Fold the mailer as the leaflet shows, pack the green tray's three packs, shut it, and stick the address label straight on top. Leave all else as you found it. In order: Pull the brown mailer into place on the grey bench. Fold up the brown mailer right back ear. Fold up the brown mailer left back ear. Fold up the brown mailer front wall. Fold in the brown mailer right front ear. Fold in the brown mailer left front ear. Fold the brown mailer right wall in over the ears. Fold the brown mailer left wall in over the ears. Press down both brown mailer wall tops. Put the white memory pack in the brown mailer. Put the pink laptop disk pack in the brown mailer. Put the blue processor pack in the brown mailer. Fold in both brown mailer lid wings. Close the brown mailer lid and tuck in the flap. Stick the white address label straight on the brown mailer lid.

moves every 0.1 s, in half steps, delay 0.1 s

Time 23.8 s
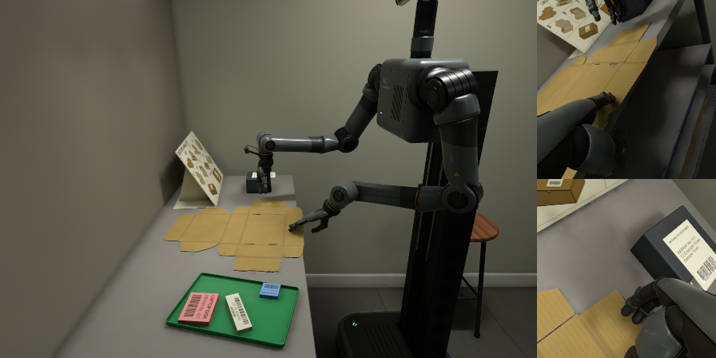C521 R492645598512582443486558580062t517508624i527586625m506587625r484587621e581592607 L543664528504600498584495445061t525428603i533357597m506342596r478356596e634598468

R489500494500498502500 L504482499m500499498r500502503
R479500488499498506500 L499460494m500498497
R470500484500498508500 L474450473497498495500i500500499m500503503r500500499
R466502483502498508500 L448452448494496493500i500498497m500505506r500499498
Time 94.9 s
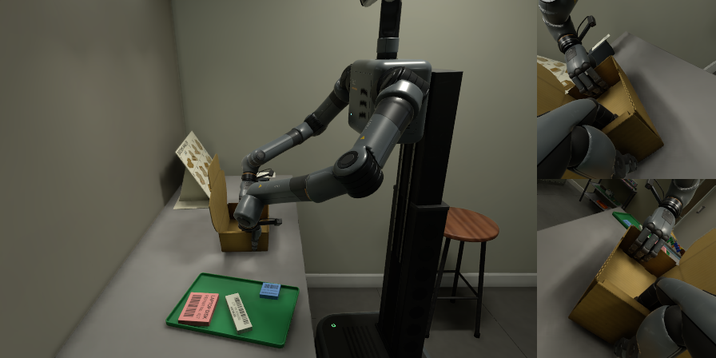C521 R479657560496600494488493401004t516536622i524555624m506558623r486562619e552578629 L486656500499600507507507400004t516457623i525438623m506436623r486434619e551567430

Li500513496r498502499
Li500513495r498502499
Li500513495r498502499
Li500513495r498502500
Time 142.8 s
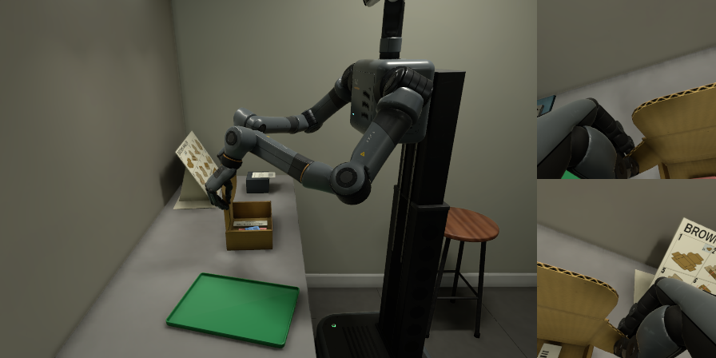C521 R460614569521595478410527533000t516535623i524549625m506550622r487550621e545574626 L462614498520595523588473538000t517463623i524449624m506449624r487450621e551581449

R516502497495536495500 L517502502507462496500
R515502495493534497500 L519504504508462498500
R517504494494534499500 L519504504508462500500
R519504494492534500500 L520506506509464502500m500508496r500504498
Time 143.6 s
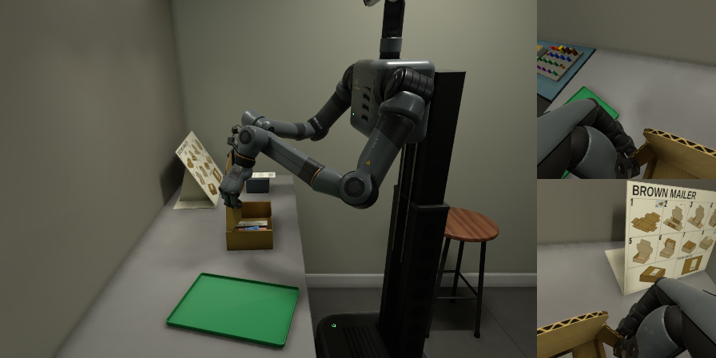C521 R466615568505592462437532570000t516535623i524549624m506550622r487549621e551582621 L469614500500592540557467575000t517464623i524449624m506448624r487451620e558589456

R515508493486532501500e520518489 L516510509517464502500
R512508491486532501500t506532485i499482491r500495498e522520487 L516510509519466502500
R512508491484534501500e523520483 L514512509519466504500
R510508490482532502500 L514512509520466506500t503467484i499517492r500502499
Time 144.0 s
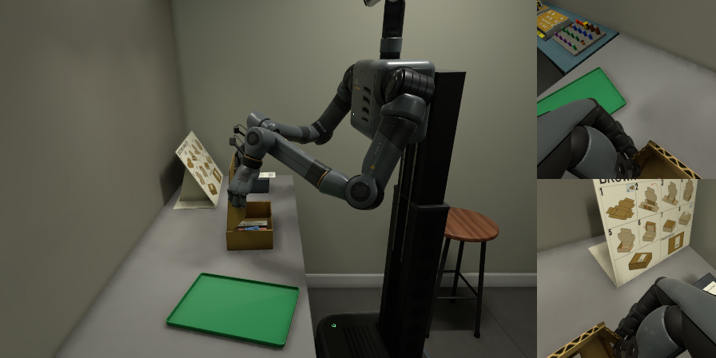C521 R469615566493589456454536581000t517534623i524549624m506551622r487549621e555586619 L472615502486587546537461585000t518465624i524449624m506448624r487451620e563592460

R510508490482532504500 L519514510521468510500
R512508491481532506500 L521518510522470516500
R516510490479530509500 L523520509521474520500
R519510492478526513500 L526524509520478524500i499515493m500508498r500501500
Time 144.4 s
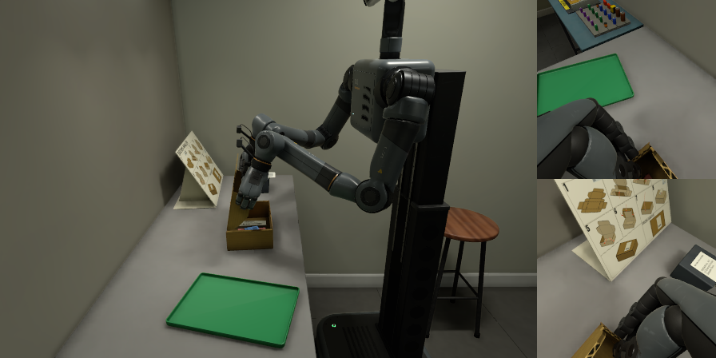C521 R472617564477584451472543586001t516533623i524549624m506551622r487550621e561590615 L475616504466580549520455587002t517467624i524450624m506448623r487451620e572596465

R521512491479524517500i499483492m500495498 L530530508510482528500
R523516495480520519500 L532534507499488531500
R526522496483514524500e573510515 L530536508488490527500e558504483
R532528497488506529500 L528538508483490524500
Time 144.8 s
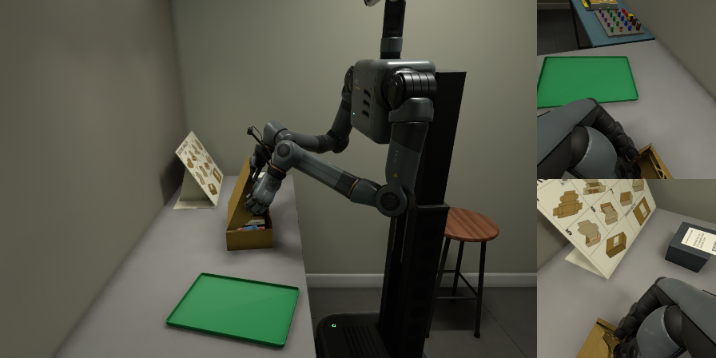C521 R476620563457574449480548586002t514532623i524549624m506553623r487551622e572594614 L481620504444571543517459590001t516467623i524450624m506448624r487450621e586599465

R537536500495498532500 L526542507481490525500m500508496r500503499
R539542502499492531500 L524544507479490525500
R537548500499490531500t509534485m500493497r501492496 L524548505476488524500r500505498
R533550499500490529500e582494499 L517548504480488523500
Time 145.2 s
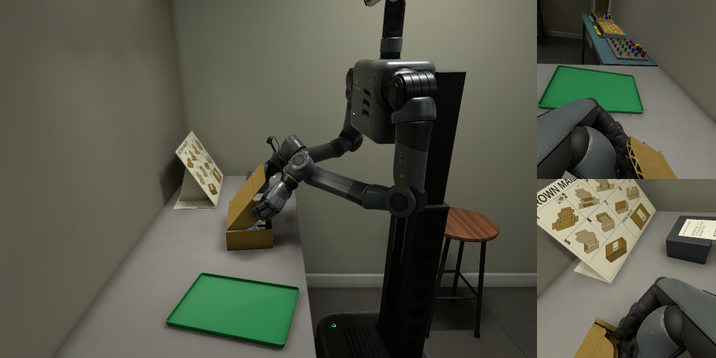C521 R483627564439562450469540586002t515533623i524550625m506553623r487551622e589594618 L487626505428565525514478597000t515463623i524451624m506449624r487449621e593599464

R520536496500492516500e557498488 L509534502488492513500
R509518496497494505500e524498497 Lt507468485r500507497
Re505496505 L494510501
L496508501500502498500
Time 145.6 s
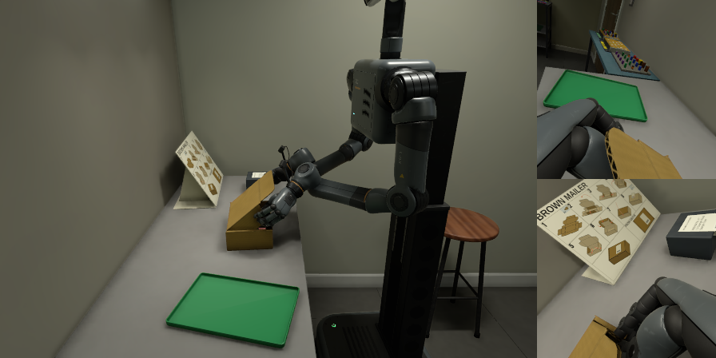C521 R486632564433554449463535586002t515533623i524550625m506552623r487549621e600594616 L489630505421560516510486599000t515464623i524450624m506449624r487448622e595600465

hold
Rt507527490i499487494m500495497r500496498
Rt502509498i500495498m500498499r500499499e502500500
Rt500499500i500501500m500501500r500501500
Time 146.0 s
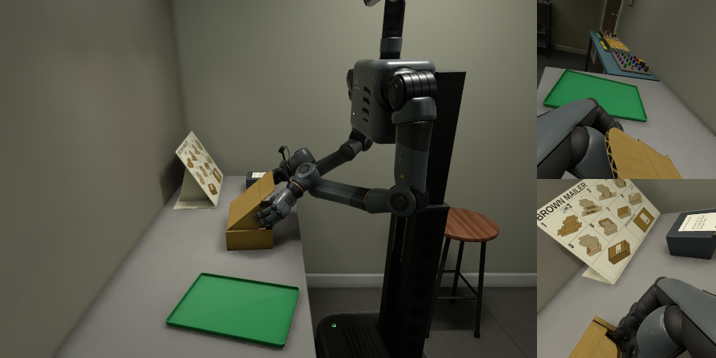C521 R486632564433554449463535586002t515532623i524550625m506552623r487550621e601594616 L489630505421560516510486599000t515463623i524450624m506449625r487448622e595600465

R499504496t500499500i500501500r500501500e503500497
Rt500499500i500501500m500502500r500502500e502500500
Rt500498500i500502500m500503500r500502500
Rt501495499i501507500m500507500r499507500
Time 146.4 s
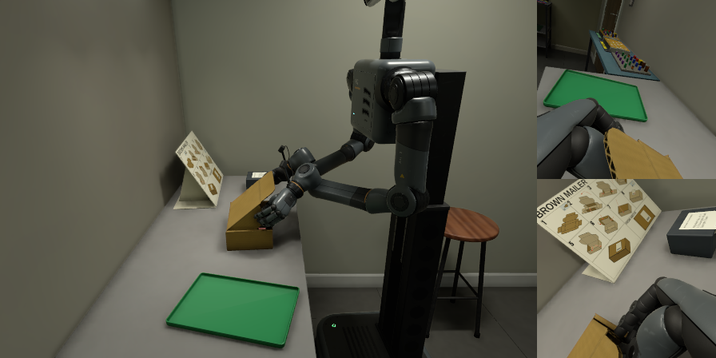C521 R487632564434554447462536585007t515530624i524553625m506554623r487552621e602594615 L489631505421560516510486599000t515463623i524450624m506448625r487448622e595600465

R498504498t501490500i502516500m500513501r499513500 Lt508468485r501508496
Rt501487500i502522499m500513501r498518501
Rt501484500i502521498m500518501r498521500
Rt501490500i501514499m500515500r499512499
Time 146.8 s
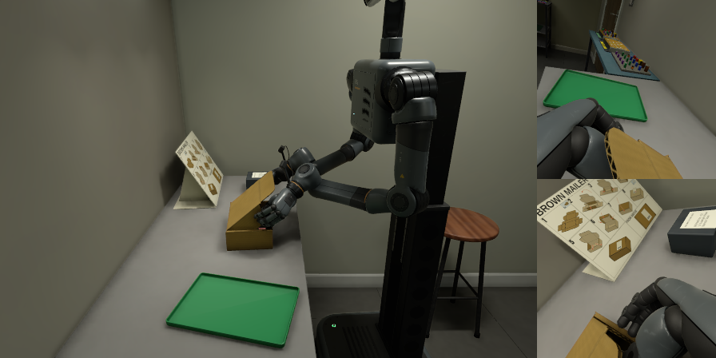C521 R487632563435554447461537585033t516519624i526571625m506567624r486567622e602594615 L489631505421560516510486599000t516464623i524450624m506449625r487449622e595600465

Rt500496500r499510499
Ri500502501
hold
Rt500501500
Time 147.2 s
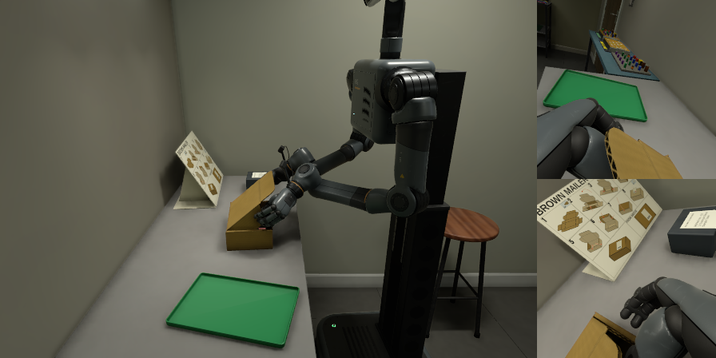C521 R487633563435554447461537585051t516513624i527581624m506580624r484580621e601594615 L489631505421560516510486599000t516464623i524450624m506449625r487449622e595600465

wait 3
R502498500502500498500
R516480500502496491500e516498497
R532460505505492485500
R535456531512484479500
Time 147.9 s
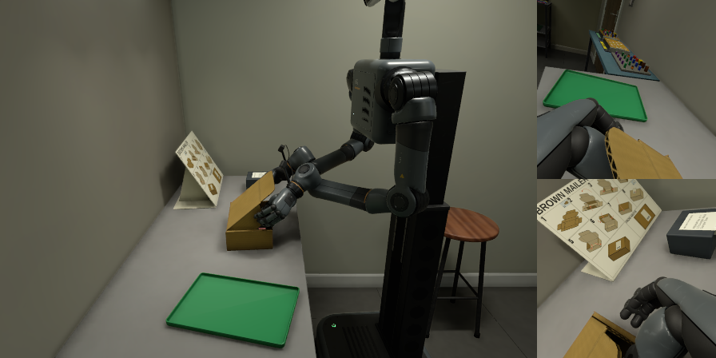C521 R488631563437557447462537585050t517513624i527580625m506580624r484580621e603594615 L489631505421560516510486599000t516464623i524450624m506449625r487449622e595600465

R532462561522476479500
R529474584540472495500e511444588
R524480589555470510500 Lt508468485i499514493r501509495
R507476560561474509500
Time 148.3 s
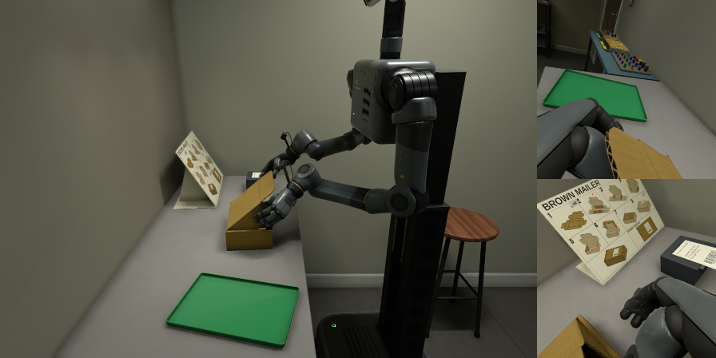C521 R496623575452572449452527584050t517513624i527580625m506580624r484580621e606586628 L489631505421560516510486599000t516464623i524450624m506449625r487449622e595600465

R485464526559482499500
R464452506555490488500
R455442500549494479500e389524487
R450436495545494472500e371520479
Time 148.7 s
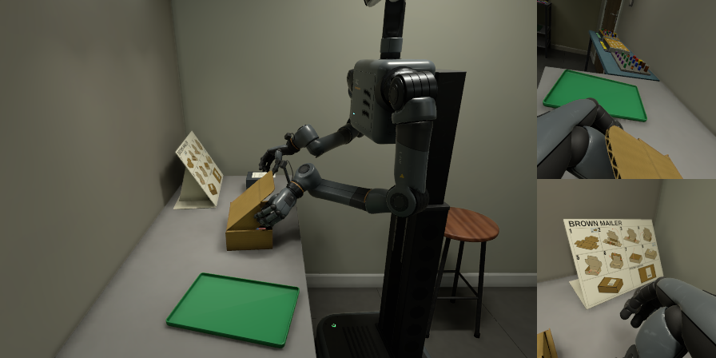C521 R495616585458588477440492579050t517513624i527580625m506580624r484580621e598583635 L489631505421559516510486599000t517463623i524450624m506449624r487450621e595600465

R450438486540486469500
R463454461531468475500
R477474433520452481500
R483492414512442479500
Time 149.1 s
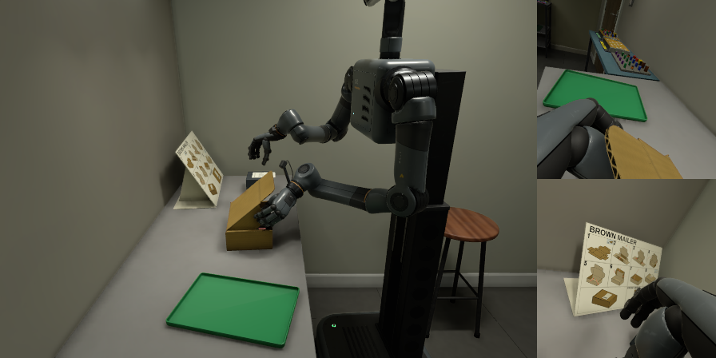C521 R486604581478598500427484567050t517513624i527580625m506580624r484580621e572585630 L489631505421560516510486599000t517463623i524450624m506449624r487450621e595599465

R483500401507440474500e428486481
R485502393501440469500e417482475
R492504389499444466500e422486462
R508510388499448476500e444496457
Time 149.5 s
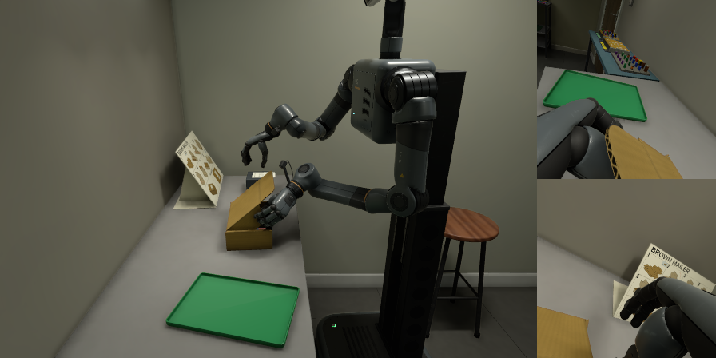C521 R483603561497600500404497529050t517513624i527580625m506580624r484580621e557582626 L489631505421560516510486599000t517463623i524450624m506449624r487450621e595600465

R522516395498454490500
R530526432498472498500
R528528469498488500500
R517520492
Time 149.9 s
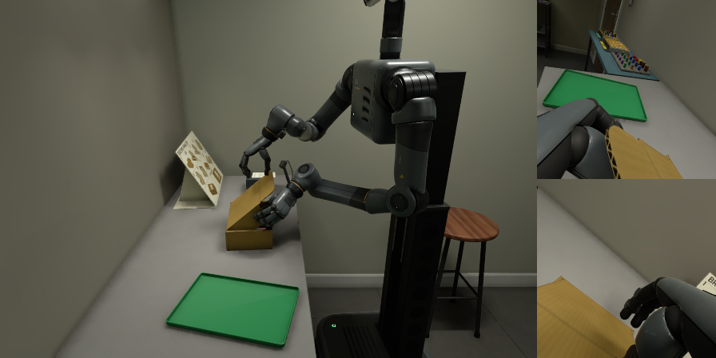C521 R487606541508600502400508498050t517513624i527580625m506580624r484580621e549582619 L489631505421560516510486599000t517464623i524450624m506449624r487450621e595600465

hold
R500504500
Rt500499500
Lt506475490i499510495m500506497r500506497
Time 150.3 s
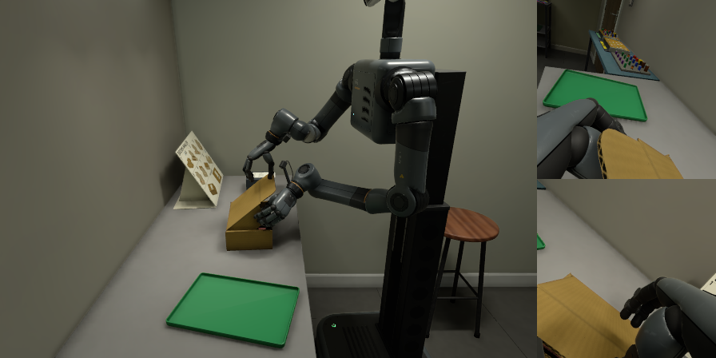C521 R490608540508600501400508496049t517514624i527580625m506580624r484580621e550583619 L489631505421560516510486599000t517463623i524450624m506449624r487450621e595600465

Lt502491498i500504499m500502499r500502499
Lt500501500i500499500m500499500r500499500
Lt500501500i500499500r500499500
Lt500501500i500498500m500498500r500498500
Lt500501500i500497500m500497500r500498500
Rt501499500 L497502503t501505499i501491500m500492500r500495500
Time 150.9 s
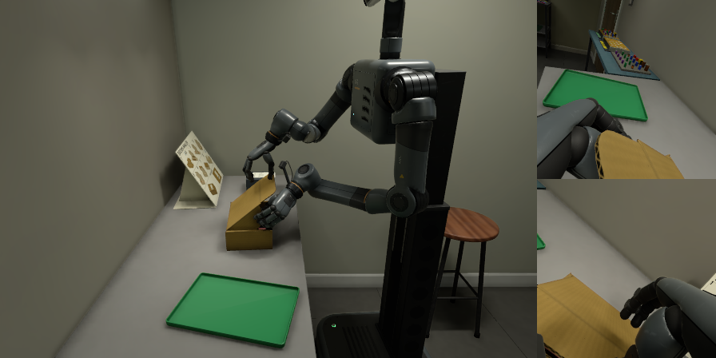C521 R490609540508600501400508496050t517514623i527580625m506580624r484580621e550583619 L489631505422560516510486599002t516466623i524448624m506447625r487448621e595600465

Lt501511500i501485501m500487500r499484500
Lt500515500i502483500m500485500r498480499
Lt500517500i502481500m500484500r498480500
Lt500511500i501487500m500487500r499487500
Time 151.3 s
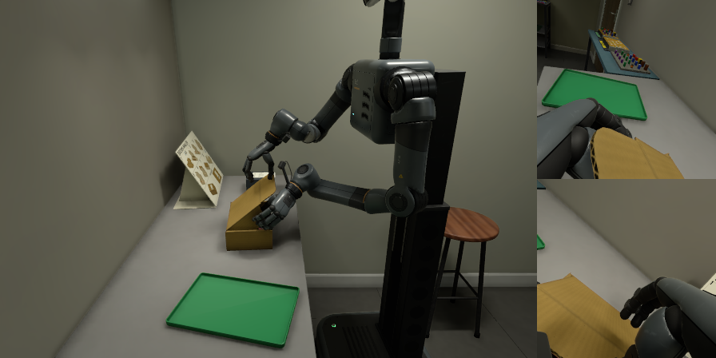C521 R490609540508600501400508496050t517513623i527580625m506580624r484580621e550583619 L488631505422560516510486599024t517475623i525435625m506435625r486434621e594600465

Lt500505500
Lm500496500r500498500
hold
hold
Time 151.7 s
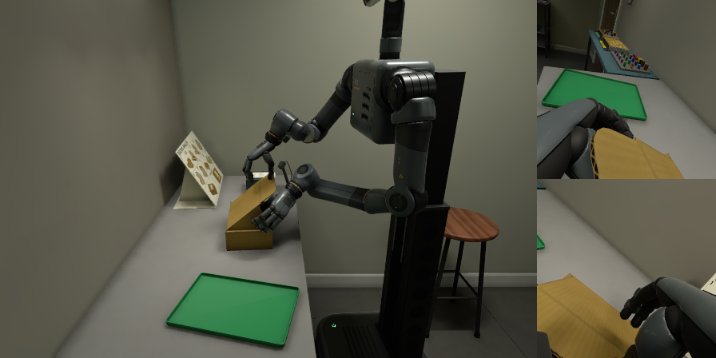C521 R490609540508600501400508496050t517513623i527580625m506580624r484580621e550583619 L488631505422560517510486599047t517485623i526422625m506422625r485421621e594600465

hold
Rt499500500
hold
L506498499
L529494500500502498500
L553488497499504496500e536494478
L564482482499508494500
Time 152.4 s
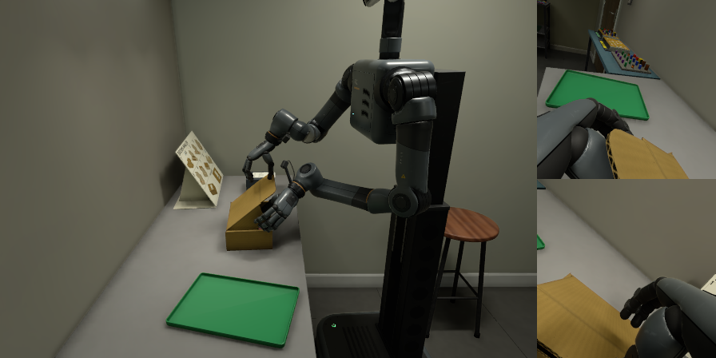C521 R489609540508600501400508496050t517514623i527580625m506580624r484580621e550583619 L492631505423561517511486598047t517485623i526422625m506422625r485421621e596600464

L558478459498514490500
L531486426498526480500
L503492403497538470500e523452391
L486490419491546467500e495448393
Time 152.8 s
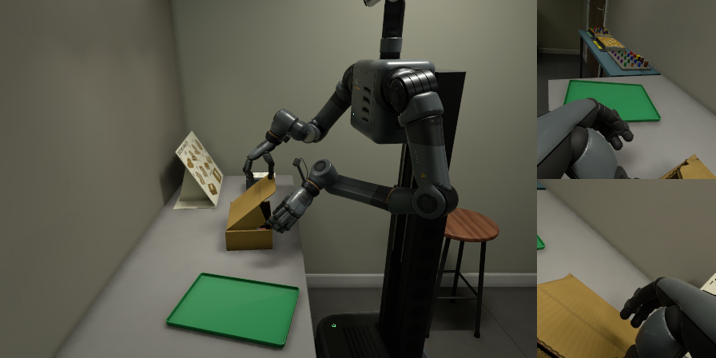C521 R490609540507600501400507496049t517514623i527580625m506580624r484580621e550583619 L502628494434570527524486596047t517485623i526422625m506422625r485421621e607595452

Rt500499501 L480486447485550468500e473452412
L479482472481550469500e453462433
L479478486477548468500e439468446
L476476493477548468500e427470459
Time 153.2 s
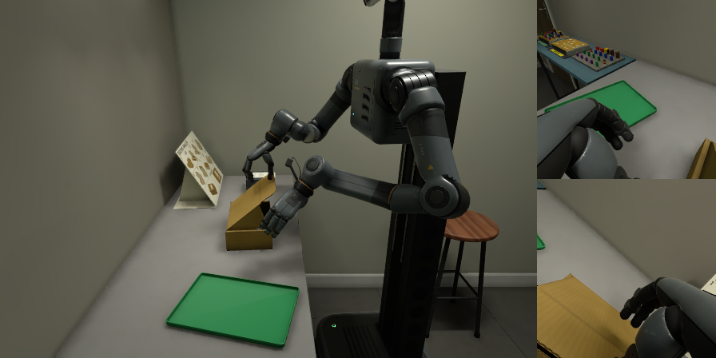C521 R490609540508600501400508496050t517514624i527580625m506580624r484580621e550583619 L499625484464586537554487583047t517485623i526422625m506422625r485421621e602585432

R500502500 L474478495477548468500e423468466
R508512500t500498499 L473478498477548470500e420470472
R516522500 L471476500475550471500e418470481
R521528502 L472478504478550472500e420470489
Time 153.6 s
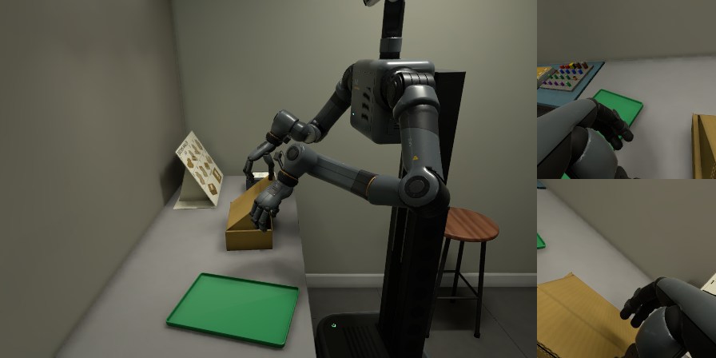C521 R491610540508600501400508496050t516513624i527580625m506580624r484580621e551583619 L495621483496596528578485561047t517485623i526422625m506422625r485421621e586578425

R521528502500502498500 L469478507480552474500e423468492
R520530500 L465480508483554479500e428468497
R518530498501500496500 L463484510486556483500
R516530500t501499500 L460492513492558492500
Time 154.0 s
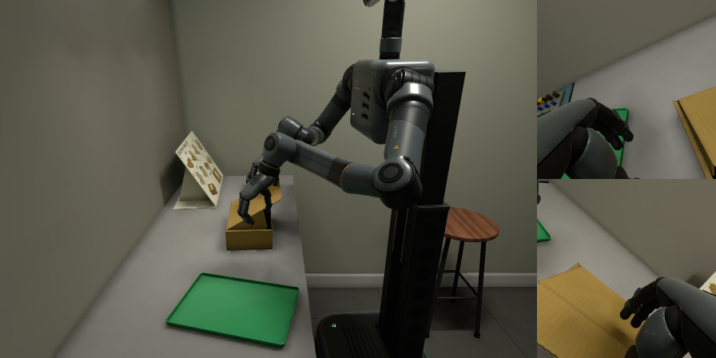C521 R495616540509600501400509497050t517513623i527580625m506580624r484580621e555585620 L489617484520597510593478530047t517485623i526422625m506422625r485421621e570572423

R515530501500500498500 L455498520500562500500
R515532501499500496500 L451506527501562506500
R512532499499500496500 L448512536502560510500
R510532500501500496500 L448518544503560512500
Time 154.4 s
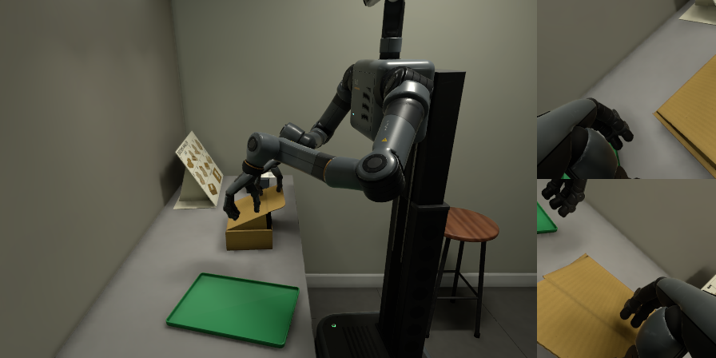C521 R498623540512599501401512497049t517514623i527580625m506580624r484580621e557586621 L479617488522598498597478487047t517485623i526422625m506422625r485421621e560567424

R508534500501500496500 L445522549503560514500
R508534500501500494500 L446526551501560514500
R508532500500500492500t500498501e502500500 L446526555501560514500
R506526501500500490500e498498498 L449528558503560514500
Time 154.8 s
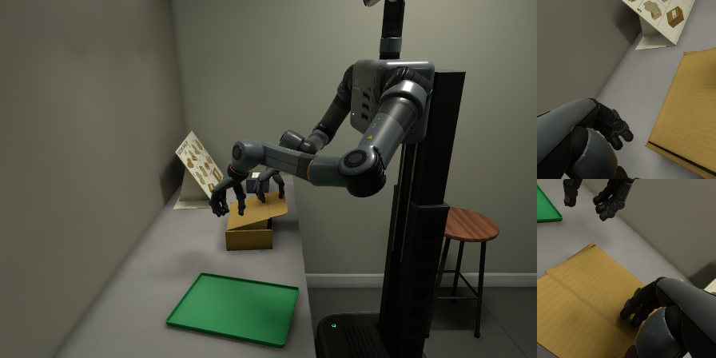C521 R500630540516599501401516497050t517514623i527580625m506580624r484580621e559587620 L467622498511599491583486446047t517485623i526422625m506422625r485421621e552566430

R504522501499500488500 L452528564503560514500
R502514502500500492500t499500500 L459526576505562511500
Rt500501499i500499500 L466524587505562511500
Rt500502499 L470524599505560511500
